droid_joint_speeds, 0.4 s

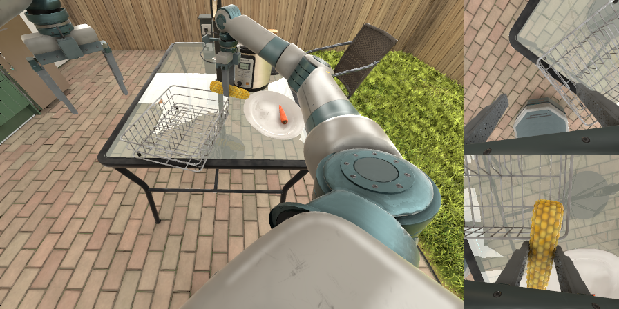R joints 76 57 -56 71 75 -107 -13, 655 -562 174, 0 0 -100, 38 -92 0, 45. L joints 104 -10 -84 41 -84 103 -128, 706 -106 307, 0 0 -100, 0 -100 0, 128. Torso joints 594. Camera 112 -58 596, 47 -46 -76, -69 -72 0

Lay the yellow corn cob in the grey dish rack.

[0.03, -0.12, 0.00, -0.06, -0.05, -0.02, 0.76, 0.73, 0.00, 0.00, 0.00, 0.00, 0.00, 0.00, 0.00, 0.00, -0.002]
